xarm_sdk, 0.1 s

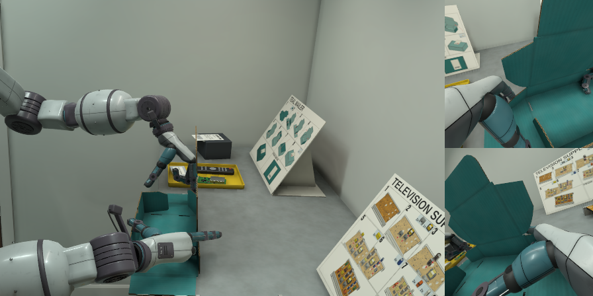R 649 -112 846, 18 83 -52, 98 -16 8, 119, tips 82 -38 128, 42 168 130, 7 63 148. L 688 148 886, -27 -35 -89, -96 21 21, 85, tips 21 14 152, 22 -129 153, 9 -55 93. Base. Camera 460 -1100 1439, 27 91 -31, 96 -26 8
right.set_servo_cartesian([649.4, -112.1, 846.4, 170.9, -58.3, 88.3])
right.set_gripper_position(850)
right.move_thumb(82.1, -38.3, 127.6)
right.move_index(41.9, 168.2, 129.9)
right.move_middle(6.7, 62.7, 147.9)
left.set_servo_cartesian([688.1, 147.8, 885.9, 166.7, -23.3, -96.8])
left.set_gripper_position(608)
left.move_thumb(21.2, 13.9, 151.8)
left.move_index(21.8, -128.6, 153.1)
left.move_middle(8.6, -54.6, 92.9)
base.move(0.0, 0.0, 0.0)

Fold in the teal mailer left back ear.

right.set_servo_cartesian([651.3, -110.3, 827.7, 167.0, -57.5, 92.1])
right.set_gripper_position(848)
right.move_thumb(59.9, -40.2, 134.9)
right.move_index(39.9, 166.9, 132.0)
right.move_middle(6.0, 73.7, 154.0)
left.set_servo_cartesian([664.6, 142.2, 888.4, 159.6, -20.1, -96.7])
left.set_gripper_position(606)
left.move_thumb(21.3, 13.6, 152.3)
left.move_index(22.0, -129.6, 152.8)
left.move_middle(8.9, -54.5, 93.1)
base.move(0.1, -0.1, 0.0)
